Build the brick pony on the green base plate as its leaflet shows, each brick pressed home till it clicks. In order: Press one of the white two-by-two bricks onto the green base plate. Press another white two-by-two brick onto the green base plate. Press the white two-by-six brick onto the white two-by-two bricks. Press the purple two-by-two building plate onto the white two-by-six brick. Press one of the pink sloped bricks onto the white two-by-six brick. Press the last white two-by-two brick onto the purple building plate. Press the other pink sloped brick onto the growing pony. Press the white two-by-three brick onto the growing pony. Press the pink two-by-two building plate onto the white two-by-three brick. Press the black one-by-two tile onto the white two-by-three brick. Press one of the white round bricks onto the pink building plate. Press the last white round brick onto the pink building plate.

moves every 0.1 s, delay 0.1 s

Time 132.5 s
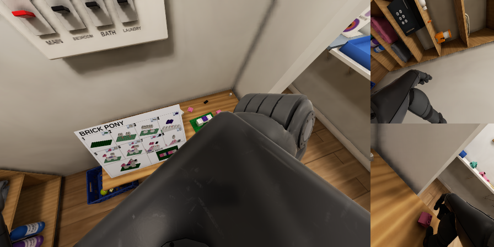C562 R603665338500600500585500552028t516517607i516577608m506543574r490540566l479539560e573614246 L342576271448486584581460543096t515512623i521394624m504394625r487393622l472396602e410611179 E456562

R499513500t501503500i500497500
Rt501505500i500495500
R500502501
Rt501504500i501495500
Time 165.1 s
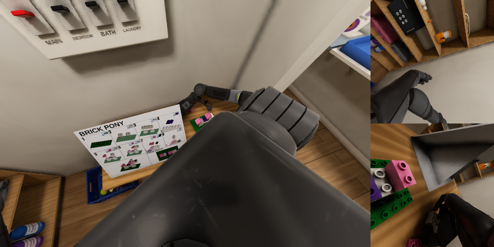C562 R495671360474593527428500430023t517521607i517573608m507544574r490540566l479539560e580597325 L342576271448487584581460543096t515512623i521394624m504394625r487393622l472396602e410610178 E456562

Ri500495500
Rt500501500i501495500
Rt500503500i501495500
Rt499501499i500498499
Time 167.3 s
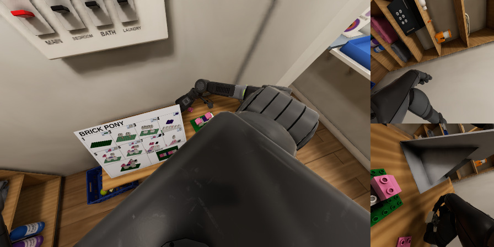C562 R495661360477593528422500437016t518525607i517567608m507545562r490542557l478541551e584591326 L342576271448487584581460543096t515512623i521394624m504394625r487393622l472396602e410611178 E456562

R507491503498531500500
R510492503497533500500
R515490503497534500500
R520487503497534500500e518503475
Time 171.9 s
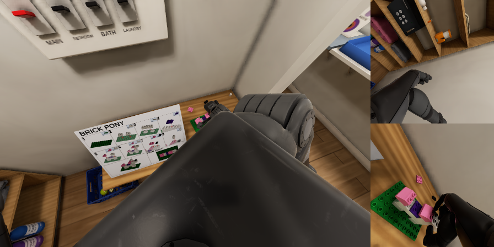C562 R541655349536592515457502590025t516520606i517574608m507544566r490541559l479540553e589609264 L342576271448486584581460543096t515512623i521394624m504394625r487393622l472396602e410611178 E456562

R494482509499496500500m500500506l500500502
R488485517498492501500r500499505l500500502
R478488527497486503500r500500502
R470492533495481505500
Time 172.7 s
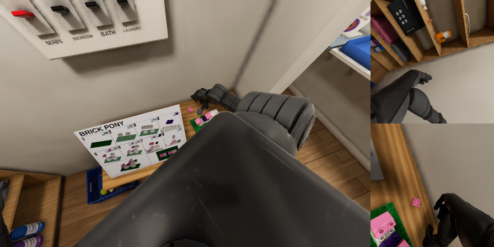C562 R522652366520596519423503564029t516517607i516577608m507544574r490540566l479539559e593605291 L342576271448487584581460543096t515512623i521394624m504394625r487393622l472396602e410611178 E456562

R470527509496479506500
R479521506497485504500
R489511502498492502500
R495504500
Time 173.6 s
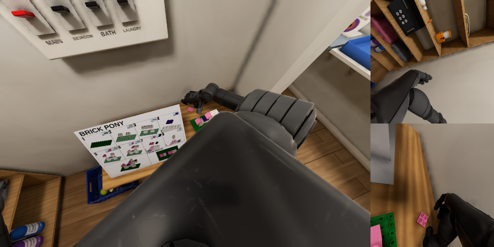C562 R511663369508598516408501540029t516517607i516577608m507544574r490540566l479539559e590601308 L342576271448487584581460543096t515512623i521394624m504394625r487393622l472396602e410611178 E456562

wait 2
R499509499501500500500
R499519499
R500521499501499500500
R500517500
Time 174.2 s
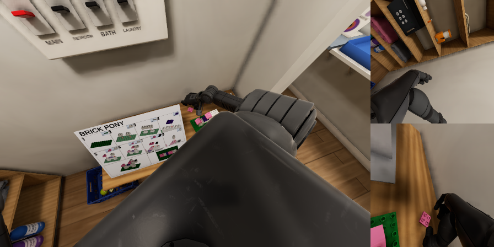C562 R511666369508598517409501540029t516517607i516577608m507544574r490540566l479539559e589603307 L342576271448486584581460543096t515512623i521394624m504394625r487393622l472396602e410611178 E456562

R499515500
R499512500t500503500i500497500
R500507500t501505500i501495500
Ri501495500
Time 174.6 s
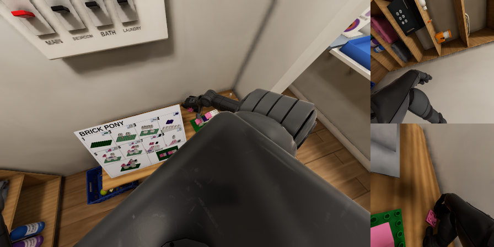C562 R510674369508598518408500540028t516517607i516577608m507544574r490540566l479539559e587605306 L342576271448487584581460543096t515512623i521394624m504394625r487393622l472396602e410611178 E456562

Rt501504500i501495500
Rt500502500i501495500
Ri501495501
Ri500496501
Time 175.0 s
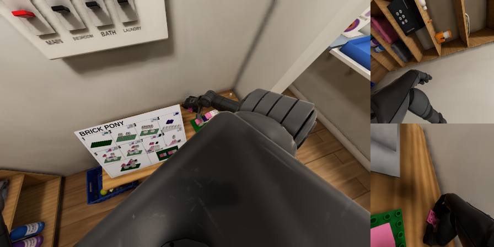C562 R510674369507598518408500540020t517522607i517571607m507544574r490540566l479539559e587605306 L342576271448486584581460543096t515512623i521394624m504394625r487393622l472396602e410611178 E456562

Rt500503500i500496501
Rt500504500i500495501
Rt500502500i500500501
Rt500502499i500497499r500500499
Rt501506497i501494497m500500497r500500497l500500497
Rt501509497i502491496l501500497
Rt501508497m500500497r500500497
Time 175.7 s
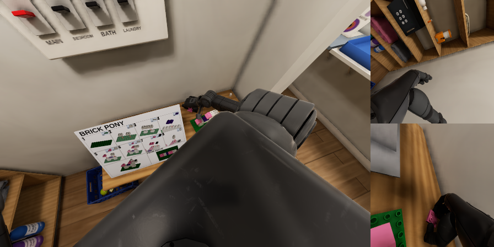C562 R510674369507598518408500540016t517525607i517567607m507544574r490540566l479539559e587605306 L342576271448486584581460543096t515512623i521394624m504394625r487393622l472396602e410611178 E456562

Rt501509497i502490496m500500497r500500497l501501498
Rm500500497r500500497l500500498
Ri501490497m500500497r500500497l500500498
Rm500500497r500500497l500500498
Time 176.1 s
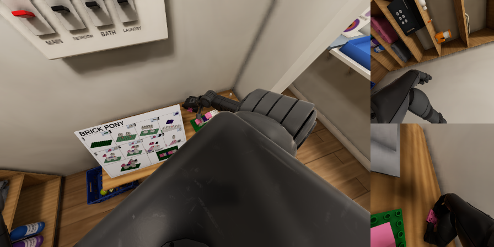C562 R510674369507598518408500540016t517525606i518567607m507544568r490540561l479540555e587605306 L342576271448486584581460543096t515512623i521394624m504394625r487393622l472396602e410611178 E456562

hold
Rm500500497r500501497l500501498
R500500500
R500493500
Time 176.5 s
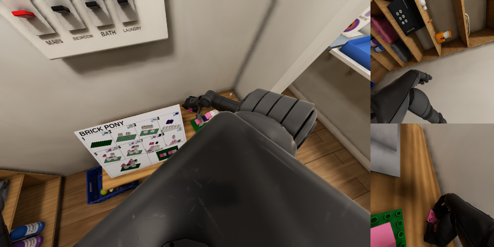C562 R510674369507598518408500539016t517525607i517567608m507544565r491540558l479540553e587605306 L342576271448486584581460543096t515512623i521394624m504394625r487393622l472396602e410611178 E456562

R501484500499501500500i502490496m500501498r499501499l500501499
R504477498499504500500t500506498i501493497l500501499
R509474496498508500500t500504498i501495498r499501499
R517467491496515501500r500502499
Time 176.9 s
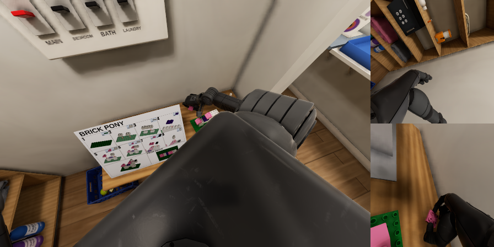C562 R512667368508598517410500543016t517525607i517567608m507545563r490541557l478541551e589603305 L342576271448487584581460543096t515512623i521394624m504394625r487393622l472396602e410611178 E456562

R525460487494522502500
R532461482494526502500t500505498i501494497
R536466478494528503500t500506498i501493497
R538478471495527505500t500507497i501492496
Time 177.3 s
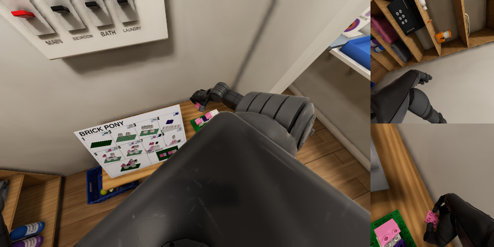C562 R521654363509599508424501566016t518525607i517567608m507545563r490543556l478541551e596601295 L342576271448486584581460543096t515512623i521394624m504394625r487393622l472396602e410611178 E456562

R538489467496526506500t500508497i502491496
R533496470498521505500t500509496i502490495
R523500479499515503500
R512501489500508502500
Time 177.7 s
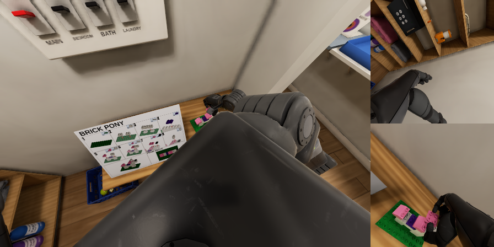C562 R537647350501600501454500589016t518525607i518567608m507545563r490543556l478541551e599600271 L342576271448486584581460543096t515512623i521394624m504394625r487393622l472396602e410611178 E456562

R503501497t500508497i501491497
Rt499504498i500494498
R499500501499500499500i500495498
Ri501495498
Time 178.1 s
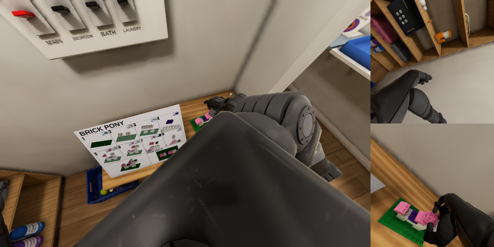C562 R539648348500600501459499591016t518525607i517567608m507545563r490543556l478541551e598600264 L342576271448486584581460543096t515512623i521394624m504394625r487393622l472396602e410611178 E456562

Rm500500501
R500500500500500501500t500503498
R500499501499499504500
R500499501497499508500
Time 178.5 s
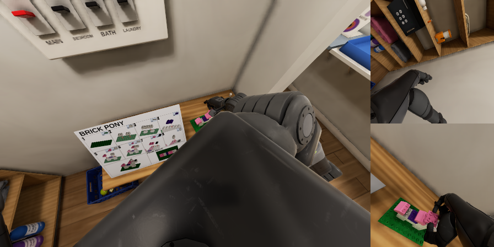C562 R539648348500600500459500591016t517525607i517567608m507545563r490543556l478541551e598600265 L342576271448486584581460543096t515512623i521394624m504394625r487393622l472396602e410611178 E456562

R500498502494498512500e509490503
R500498502493498515500
R500498503494499514500
R500499502496500511500
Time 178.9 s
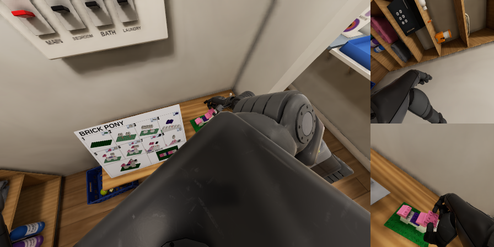C562 R539647348481598492456499590016t517525607i517567608m507545564r490543556l478541551e602596266 L342576271448486584581460543096t515512623i521394624m504394625r487393622l472396602e410611178 E456562

R500500501498500506500
hold
hold
R499503501500500501500
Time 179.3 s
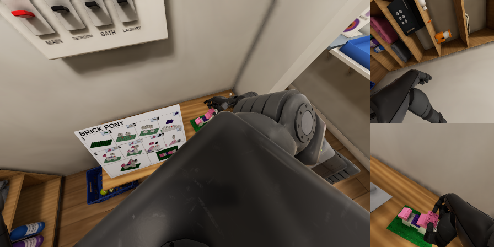C562 R539647348474596489456498590016t517525607i517567608m507545564r490543556l478541551e604594266 L342576271448486584581460543096t515512623i521394624m504394625r487393622l472396602e410611178 E456562

R499507501499499502500
R500509500
R500508500
R499506500
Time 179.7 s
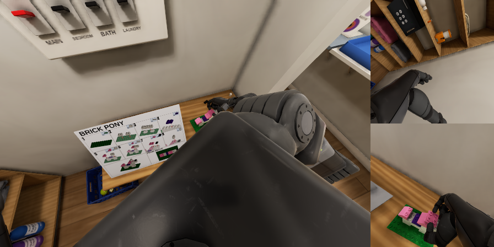C562 R539650348472595488456498590016t517525607i517567608m507545564r490543556l478541551e604594267 L342576271448486584581460543096t515512623i521394624m504394625r487393622l472396602e409611178 E456562

R499504500
R499503500
R499503501
R499504501
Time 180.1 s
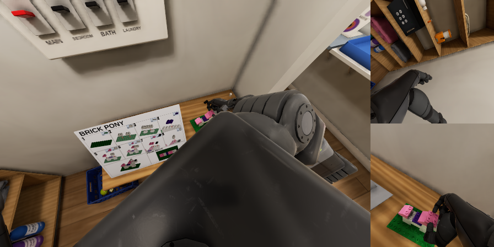C562 R539652348472595488456498590016t518525607i517567608m507545564r490543556l478541551e603594267 L342576271448486584581460543096t515512623i521394624m504394625r487393622l472396602e410611178 E456562

R499504500t499503499
R500506500t499504498i501494497
R500507500t499505498i501492497m500500499
Rt499506498
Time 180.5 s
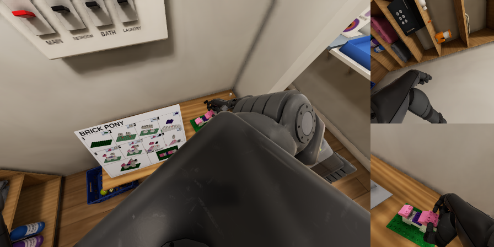C562 R539652348472595489456498590016t518525606i518567607m507545564r490543556l478541551e603595267 L342576271448486584581460543096t515512623i521394624m504394625r487393622l472396602e410611179 E456562

Rt499507498i501491497
Rt499508497i502490496
Rt499509497
R500500501500500500500
hold
R499500501
hold
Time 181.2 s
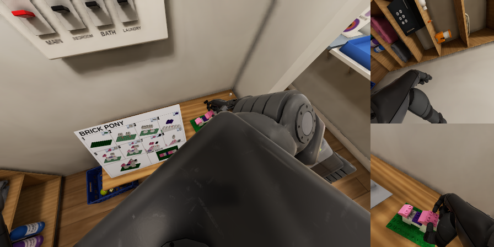C562 R539653348472595489456498590016t518525607i518567607m507545563r490543556l478541551e603595267 L342576271448486584581460543096t515512623i521394624m504394625r487393622l472396602e410611178 E456562

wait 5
Rt499504499i500495499
R500502500t500499500i500500501
R500503499i500501500
Rt500498500i500502500
Rt500497500i500503500
Rt500496500i500503500
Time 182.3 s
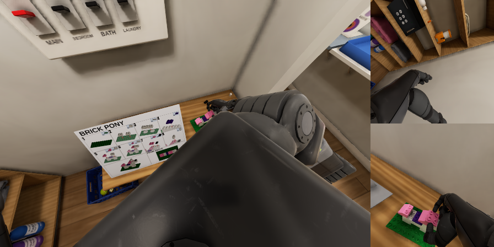C562 R539653348472595489456497590018t518524607i518569607m507545563r490543556l478541551e603595266 L342576271448486584581460543096t515512623i521394624m504394625r487393622l472396602e410611178 E456562

Rt499494500i499507500m500499505r500498504l500499503
Rt499496500m500499506r500499504
Rt499498500i499504500m500500507r500497504l501497504
R499499501i499501500m500500506r500499505l501499504
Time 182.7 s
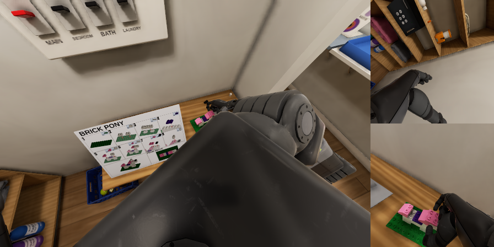C562 R539654348472595489456498590026t517518607i517575607m507544567r490541559l478541553e603595266 L342576271448486584581460543096t515512623i521394624m504394625r487393622l472396602e410611178 E456562

Rm499500505r500499505l500500503
R499498501r500500504l500500503
R498498501m500500502
R498498500r500500502
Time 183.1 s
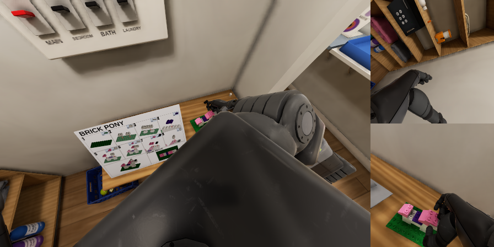C562 R539654348472595489456498590027t517518607i516576607m506544573r490540564l478540557e603595266 L342576271448486584581460543096t515512623i521394624m504394625r487393622l472396602e410611178 E456562

R499498500r500500501l500500501
hold
R499496501
R499492501
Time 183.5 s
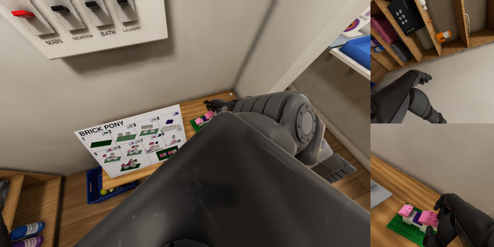C562 R538653348472595489456497590027t517518607i516576607m506544574r490540566l478539559e603595266 L342576271448486584581460543096t515512623i521394624m504394625r487393622l472396602e410611178 E456562

R499490500
R498490499
R498493500
hold
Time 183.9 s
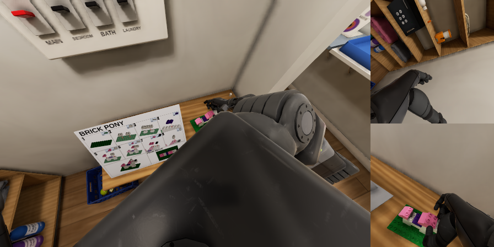C562 R538649348472595489456497590027t517518607i516576607m507544574r490540566l478539559e604594266 L342576271448486584581460543096t515512623i521394624m504394625r487393622l472396602e410611178 E456562

hold
Rt500504500i500497500
R499500500t501509499i501491500
Rt501512499i502488500
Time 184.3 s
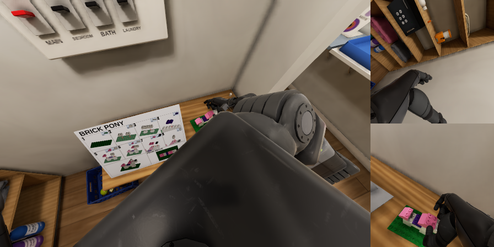C562 R538649348472595489456498590026t517518607i516575607m506544574r490540566l478539559e604594266 L342576271448486584581460543096t515512623i521394624m504394625r487393622l472396602e410611178 E456562

Rt501509500i502488500
Ri500495500
Rt500503500i500496500
Rt499498500i500499500
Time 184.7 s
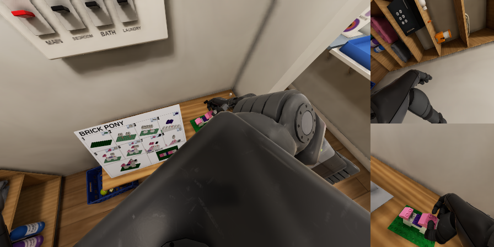C562 R538649347472595489456497590008t518530607i518563608m507544574r490540566l478539559e604594266 L342576271448486584581460543096t515512623i521394624m504394625r487393622l472396602e410611178 E456562

Rt499497499i501494499m500500499r500500499l501500499
Rt500501500i500499500m499500500r500501500l501500501
Rt501501500i500499500r500501500
Rt501506498i500497498m500500499r500500499l500500499
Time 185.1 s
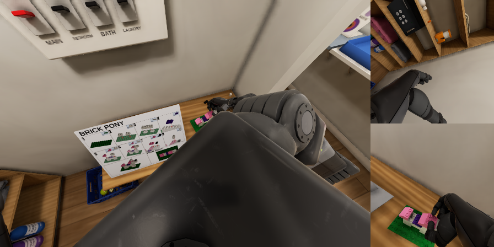C562 R538649347472595489456497590007t517530606i518559607m506544574r490540566l479539559e604594266 L342576271448486584581460543096t515512623i521394624m504394625r487393622l472396602e410611178 E456562

Rt500503500i500501500m500500501r500499500l499500500
Rt500502499i500499499m501500500l500500499
R499500501t500500501i500503501m500500501r500500501l500500501
hold
hold
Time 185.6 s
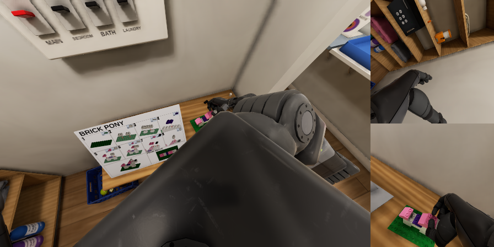C562 R538649347472595489456497590003t518533606i518559607m506543574r490540566l478539559e604594266 L342576271448486584581460543096t515512623i521394624m504394625r487393622l472396602e410611178 E456562

R500501500
hold
hold
R499500501
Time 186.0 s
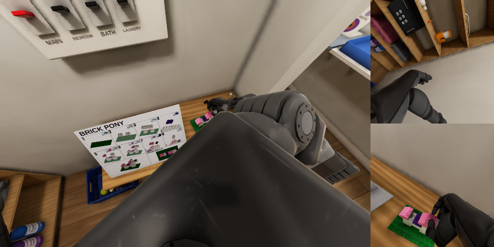C562 R538649347472595489456497590004t518533606i519561607m506544574r490540566l478539560e604594266 L342576271448486584581460543096t515512623i521394624m504394625r487393622l472396602e410611178 E456562

R499501501
R499502501
R499503500
R499504500
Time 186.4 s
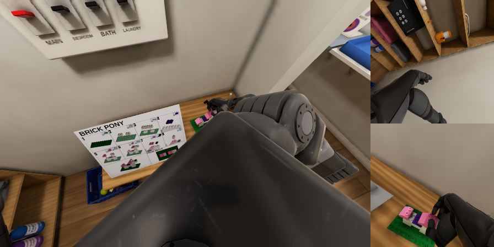C562 R538650348472595489456497590004t518533606i519561607m506544574r490540566l478539560e603594266 L342576271448486584581460543096t515512623i521394624m504394625r487393622l472396602e410611178 E456562

R499504500
R499504500
R500505500
R500507500i499500501
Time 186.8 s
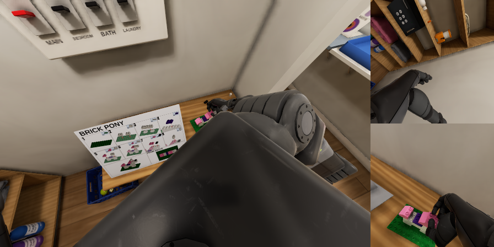C562 R538651348472595489456497590003t518534605i519561607m506544574r490540566l478539560e603594267 L342576271448486584581460543096t515512623i521394624m504394625r487393622l472396602e410611179 E456562

R500508500t499499502
R500509500t499499502
R500511499t500502501i500499501m500500499r500500498l501500499
Rt500503500i500498500m500500497r500500497l501500497
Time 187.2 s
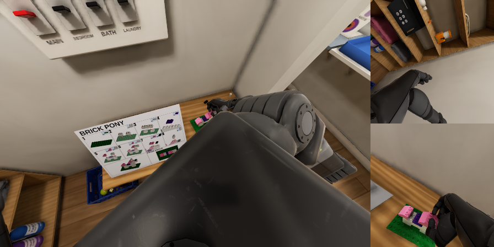C562 R538652348471595490456496590003t518534604i518560606m506544574r490540566l478539560e603595267 L342576271448486584581460543096t515512623i521394624m504394625r487393622l472396602e410611179 E456562

hold
R500510499m500500497r500500497l501500497
Rm500500497r500500497l501500497
Rm500500497
R500508499m500500497r500500497l500500498
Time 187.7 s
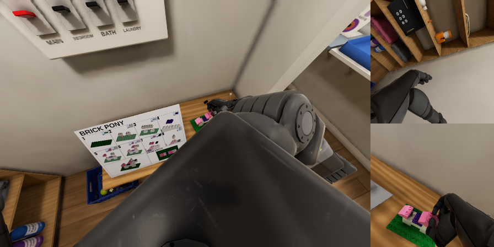C562 R538652348471595490456496590001t518536603i519559605m506544570r490540562l479539556e603595267 L342576271448486584581460543096t515512623i521394624m504394625r487393622l472396602e409611179 E456562

R500506499m500500497r500500497l500500498
R500504500
R500503500m500500498
R499501500t500499502i500501502m500500501r499500501l500500501
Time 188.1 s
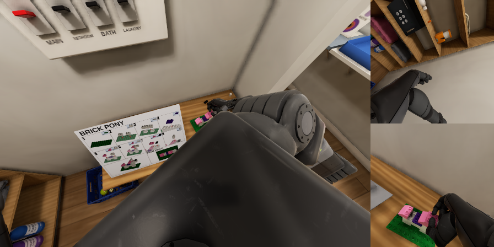C562 R538652348471595489456497590000t518536603i519559605m506544567r491540559l479539553e603594267 L342576271448486584581460543096t515512623i521394624m504394625r487393622l472396602e410611179 E456562

R499499500t499496502i499503502m500500506r500500502l500500503
R499496500499500500500t499494503i499505502m500499507r500501505l499501505
R499492501t499494503i499505502m500500506r500500504l500500505
R499487502500501500500t499491501i499509501m500500502r500500503
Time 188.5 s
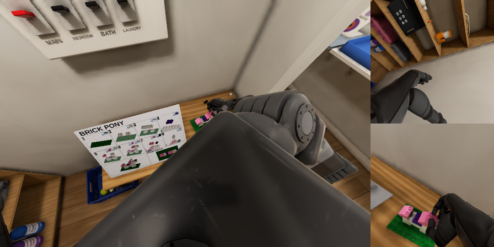C562 R538651348472595488456498590004t518533606i518561607m506543571r491540561l479539556e603594267 L342576271448486584581460543096t515512623i521394624m504394625r487393622l472396602e409611178 E456562

R499485505500503500500t499489500i498512500m500501502r500500502
R500486517498510499500t498488500i499512500r500500502l500500501
R501488530497518499500t499492500i499508500
R502491539496525498500t499496500
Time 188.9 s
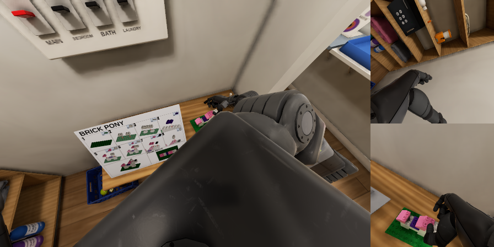C562 R538646351471595489462499592023t516521607i516573608m506544574r491540565l479539559e603595268 L342576271448486584581460543096t515512623i521394624m504394625r487393622l472396602e409611179 E456562

R502493539496530498500
R501495532497532498500t500499500
R501497523498532498500
R500500514499532498500
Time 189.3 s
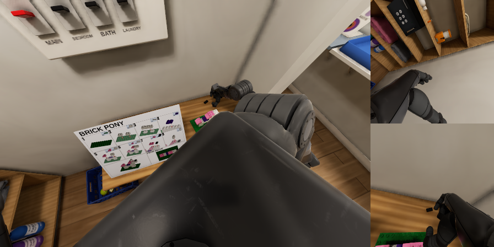C562 R540643366470595496502505600028t516517607i516577608m506544574r490540565l478539559e593607276 L342576271448487584581460543096t515512623i521394624m504394625r487393622l472396602e410611178 E456562

R498506510500532498500
R496516513502532499500
R495526518504530500500
R494535525505527502500
